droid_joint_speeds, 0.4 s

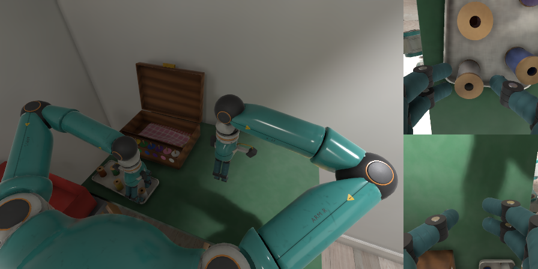R joints 132 80 -70 125 -63 97 85, 394 -180 962, 0 0 -100, -99 14 0, 24, tips 0 -21 146, 12 20 146, -12 20 147. L joints 125 65 -84 139 -83 80 92, 341 112 821, 1 1 -100, 99 -14 0, 39, tips 0 29 145, 12 -28 147, -12 -28 147. Torso joints 334. Base. Camera 1 -219 1479, 71 20 -68, 24 -97 -3

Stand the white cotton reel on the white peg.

[0.00, 0.00, 0.00, 0.00, 0.00, 0.00, 0.00, 0.81, 0.000, 0.000, 0.000, 0.000, 0.000, 0.000, 0.000, 0.000, 0.000, 0.00, 0.00, 0.00, 0.00, 0.00, 0.00, 0.00, 0.77, 0.000, -0.013, 0.000, 0.000, 0.013, 0.000, 0.000, 0.013, 0.000, 0.000, 0.000, 0.000, 0.000]
